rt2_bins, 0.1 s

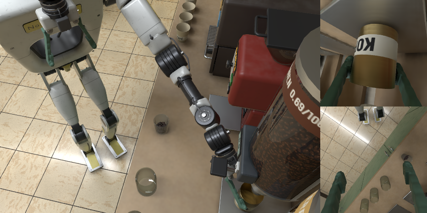R 355 -15 1371, 0 0 -100, 0 100 0, 124. L 953 314 974, 84 7 -54, -8 100 0, 85. Camera 1029 -118 1987, -48 30 -83, 54 84 -1

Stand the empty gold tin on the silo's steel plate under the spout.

0 128 128 128 128 128 128 0 129 128 125 128 128 128 98
